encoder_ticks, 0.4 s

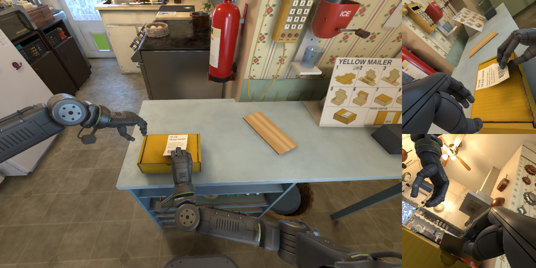R joints 21 14 -76 106 99 69 -83, 457 80 893, 91 22 -36, 39 -6 92, 0, tips 12 36 104, 18 43 105, 3 45 104, -10 39 102, -23 41 91. L joints 72 67 -75 111 97 -48 -21, 504 201 939, 7 -12 -99, -51 85 -14, 26, tips 12 -20 105, 17 -59 106, 3 -58 105, -10 -59 102, -23 -61 92. Torso joints 680. Base. Head -3 48. Camera 141 8 1349, 66 -4 -75, -5 -100 1
2283,2205,1184,3256,3179,2834,1102,0,12,36,104,18,43,105,3,45,104,-10,39,102,-23,41,91,2868,2807,1197,3315,3152,1501,1810,26,12,-20,105,17,-59,106,3,-58,105,-10,-59,102,-23,-61,92,680,0,0,2048,2017,2594

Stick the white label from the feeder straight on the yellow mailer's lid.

2285,2210,1185,3263,3184,2829,1101,0,13,55,95,16,24,94,4,37,100,-9,33,98,-23,41,91,2869,2807,1197,3314,3151,1501,1810,26,13,-20,105,17,-59,106,3,-58,106,-10,-59,102,-23,-61,92,680,0,0,2048,2016,2594
